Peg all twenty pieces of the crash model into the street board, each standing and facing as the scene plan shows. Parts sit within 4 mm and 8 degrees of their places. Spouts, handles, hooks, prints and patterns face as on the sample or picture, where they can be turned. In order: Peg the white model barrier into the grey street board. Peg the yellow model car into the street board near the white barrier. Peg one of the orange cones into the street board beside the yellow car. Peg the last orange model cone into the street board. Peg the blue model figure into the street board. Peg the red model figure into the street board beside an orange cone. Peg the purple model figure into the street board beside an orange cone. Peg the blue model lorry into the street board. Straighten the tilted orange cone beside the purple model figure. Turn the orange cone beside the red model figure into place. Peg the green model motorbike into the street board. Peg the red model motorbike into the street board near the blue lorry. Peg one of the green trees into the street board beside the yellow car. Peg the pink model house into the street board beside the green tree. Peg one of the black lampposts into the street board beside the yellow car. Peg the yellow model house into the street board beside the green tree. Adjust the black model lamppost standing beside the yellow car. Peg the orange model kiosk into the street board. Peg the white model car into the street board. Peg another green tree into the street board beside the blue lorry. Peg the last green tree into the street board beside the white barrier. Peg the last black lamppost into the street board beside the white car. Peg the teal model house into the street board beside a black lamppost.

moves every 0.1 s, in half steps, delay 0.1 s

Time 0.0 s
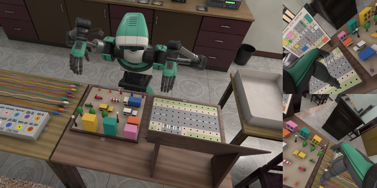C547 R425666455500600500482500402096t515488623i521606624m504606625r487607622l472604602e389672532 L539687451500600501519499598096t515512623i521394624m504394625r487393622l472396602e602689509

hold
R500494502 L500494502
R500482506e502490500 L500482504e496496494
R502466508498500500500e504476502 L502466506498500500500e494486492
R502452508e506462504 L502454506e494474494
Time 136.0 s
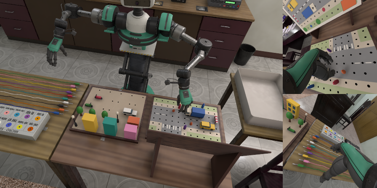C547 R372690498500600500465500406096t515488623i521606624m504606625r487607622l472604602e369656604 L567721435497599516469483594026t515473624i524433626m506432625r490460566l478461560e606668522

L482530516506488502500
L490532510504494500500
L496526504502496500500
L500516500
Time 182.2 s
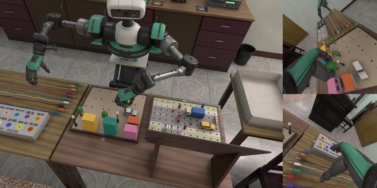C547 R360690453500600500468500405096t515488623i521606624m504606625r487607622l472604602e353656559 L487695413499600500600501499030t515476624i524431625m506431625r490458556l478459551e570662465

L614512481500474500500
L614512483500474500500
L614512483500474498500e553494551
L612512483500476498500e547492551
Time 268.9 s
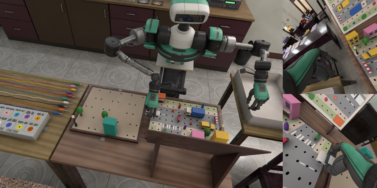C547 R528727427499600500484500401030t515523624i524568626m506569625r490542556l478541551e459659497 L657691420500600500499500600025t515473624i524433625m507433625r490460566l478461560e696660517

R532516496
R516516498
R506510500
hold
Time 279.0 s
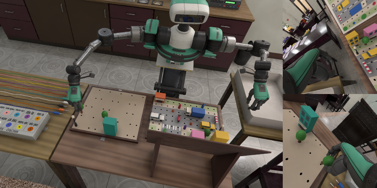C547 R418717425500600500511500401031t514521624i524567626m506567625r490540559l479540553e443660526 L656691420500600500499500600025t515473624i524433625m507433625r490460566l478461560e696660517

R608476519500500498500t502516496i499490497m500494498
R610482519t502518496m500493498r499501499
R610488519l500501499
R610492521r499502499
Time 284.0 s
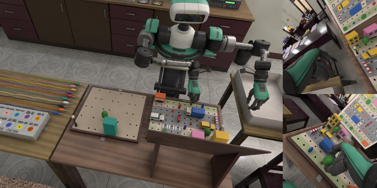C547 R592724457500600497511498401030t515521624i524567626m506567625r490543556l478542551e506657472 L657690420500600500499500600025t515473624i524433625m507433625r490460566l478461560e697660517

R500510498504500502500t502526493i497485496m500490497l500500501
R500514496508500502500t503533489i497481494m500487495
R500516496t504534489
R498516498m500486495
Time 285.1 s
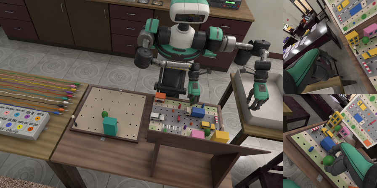C547 R592726456499600501511501401029t514522624i524566626m507566625r490543556l478542551e506659472 L657690420500600500499500600025t515473624i524433625m507433625r490460566l478461560e697660517

R500514502
R498512500
Re502496500
hold
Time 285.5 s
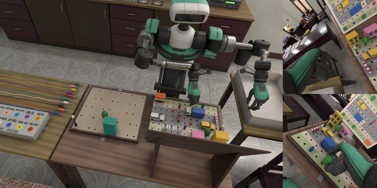C547 R593726456499600501511501401029t514522624i524566626m507566625r490543556l478542551e507659471 L657690420500600500499500600025t515473624i524433625m507433625r490460566l478461560e697660517

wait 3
R500506502t503518496i498490497m499493497
R500504502t499500500i500499500m500499500
R500502502t500499500i500501500m500501500
Rt500499500i500502500m500502500
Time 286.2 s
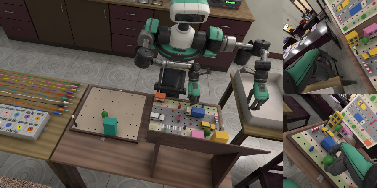C547 R593726456499600501511501401030t514521624i524567626m507567625r490543556l478542551e507658471 L657691420500600500499500600025t515473624i524433625m507433625r490460566l478461560e697660517

Rt500499500i500502500m500502500
R500498500t500498500i500503500m500503500
R500486500t501493500i500510500m500509500r500499504l500498503
R496472498t501495500i500508500m500508500
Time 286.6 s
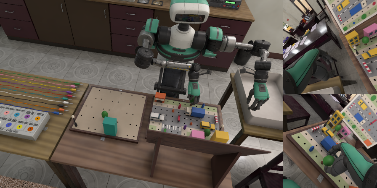C547 R593727456499600501511501401035t514519624i524569626m507570625r490543556l478542551e507658471 L657691420500600500499500600025t515473624i524433625m507433625r490460566l478461560e697660517

R476460494500502500500t501499500r500498507l501498506
R452456487m499501500l500500504
R422464479500504500500r500500504l500500503e422474517
R400474473500506500500r500500502l500500502e404478527
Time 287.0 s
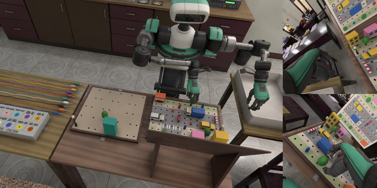C547 R590721455499600501510501400047t515515624i524577626m507577625r490541561l478540555e501655472 L657691420500600500499500600025t515473624i524433625m507433625r490460566l478461560e697660517

R388484471500506500500r500500502e396484539
R390486471500506500500t500499500m500501500
R390490471500506500500r500500502l501500501
R390492471500506502500
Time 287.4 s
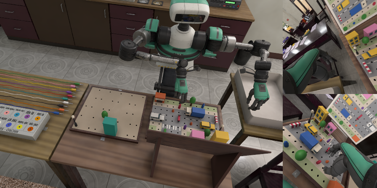C547 R570716450499600501506501400046t515516624i524577626m506577625r490541565l478540558e481652480 L657690420500600500499500600025t515473624i524433625m507433625r490460566l478461560e697659517

R388492469500506502500e413496565
R388490469500506500500l500499501e421496571
R390490471500506500500e425502575
R390488471500506500500e437502575
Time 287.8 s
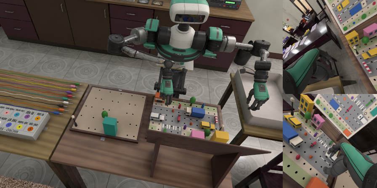C547 R544714443499600501502501400047t515516624i524577626m506578625r490541566l479540559e463652493 L657691420500600500499500600025t515473624i524433625m507433625r490460566l478461560e696660517

R388490471500506502500e443504575
R388490471498506502500e455504571
R390492471500508500500
R390490471500508500500
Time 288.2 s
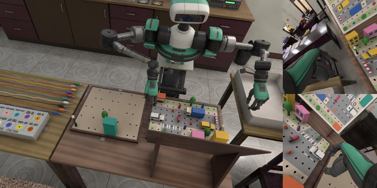C547 R522712437499600501498501400047t515516624i524577626m506578625r490541566l478539559e451653509 L657691420500600500499500600025t515473624i524433625m507433625r490460566l478461560e697660517

R388490471500506500500
R390490471498506500500
R390490469498506500500
R390490471500506502500
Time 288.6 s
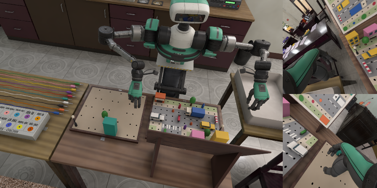C547 R499710431500600501493501400047t515516624i524577626m506578625r490541566l478539559e445655521 L657691420500600500499500600025t515473624i524433625m507433625r490460566l478461560e697659517

R388490471500506502500
R390492471500506500500
R390496471498506500500e496498514
R392502471498506500500e498496508
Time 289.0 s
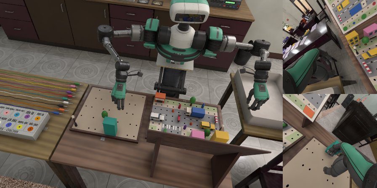C547 R477708425500600501489501401047t515516624i524577626m506578625r490541566l478539559e443656527 L657691420500600500499500600025t515473624i524433625m507433625r490460566l478461560e697659517

R404512475498506502500
R422522479500506502500
R450530487
R472530494
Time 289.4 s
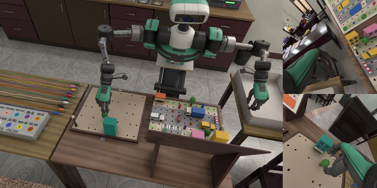C547 R457710420500600501485500401047t515516624i524577626m506578625r490541566l478539560e443656527 L657691420500600500499500600025t515473624i524433625m507433625r490460566l478461560e696660517

R490526498
R498516498
hold
hold
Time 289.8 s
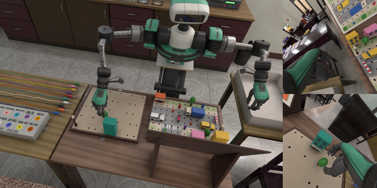C547 R453716419499600500485500401047t515516624i524577626m506578625r490541566l478539560e443658526 L657690420500600500499500600025t515473624i524433625m507433625r490460566l478461560e696660517

hold
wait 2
R500506500500500498500
R500514500
R500530500
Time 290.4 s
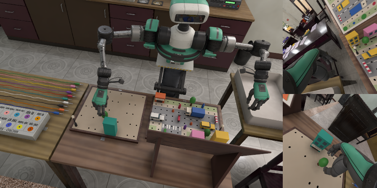C547 R454716419500600500485500401047t515516624i524577626m506578625r490541566l478539559e443658526 L657691420500600500499500600025t515473624i524433625m507433625r490460566l478461560e696660517

R500542500t500503500i499495500m500497500
R500544500t500505500i499493500m500495500
R500534500m500495500
R500518502t500505500i500493500m500495500
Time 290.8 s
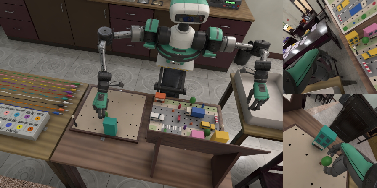C547 R454724419500600501485501401042t515518624i524574626m506575625r490541566l478539560e444659525 L657691420500600500499500600025t515473624i524433625m507433625r490460566l478461560e696660517

R500506502t500504500i500493500m500495500
Rt500504500i500493500m500495500
Rt500499500i500499499m500495500
Rm500494500
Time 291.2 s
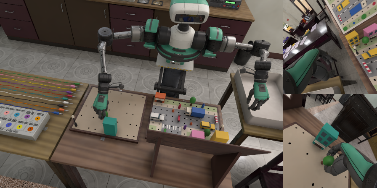C547 R454726419500600500485500401033t515521625i524568626m506570626r490541566l478539560e444660525 L657691420500600500499500600025t515473624i524433625m507433625r490460566l478461560e696660517

Rt501506499i500494499m500498499
Rt501514498i499491499m500498499r500500497l501501498
Rt501513498i499492499
Rt501514497i499492498m500496498r500500497l501501497
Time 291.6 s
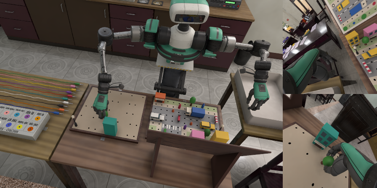C547 R454726419500600500485500401032t515520625i524566626m506568625r490541566l478539559e444660525 L657691420500600500499500600025t515473624i524433625m507433625r490460566l478461560e696660517

R500494500i499491497m500495498r500500497l501500497
R500488500r500500497
R500476500t502514497r500500497l500500498
R500466500r500500497l500500498
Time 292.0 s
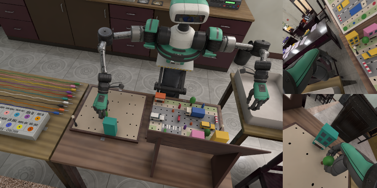C547 R454725419500600500485500401031t514521624i525566626m506568625r490541562l479540555e444660525 L657691420500600500499500600025t515473624i524433625m507433625r490460566l478461560e696660517

R506450500i498491498l500500498
R516436502500498500500t502515497r500501497l500501498
R540426508500492500500m500495498l500501498e498478510
R566424513500486500500i498490497r500501498
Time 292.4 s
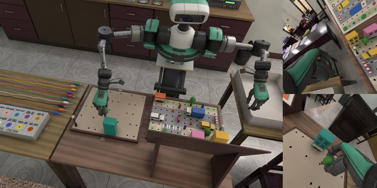C547 R455716419500600500485500401031t514521624i524566626m506568625r490541559l479540553e443658527 L656691420500600500499500600025t515473624i524433625m507433625r490460566l478461560e696660517

R590438517500480500500t502516497r500501498l500501499
R604458519500478500500i498489497m500494498l500501499
R612478519500476500500t503518496r500501499
R614488519500476500500r500501499
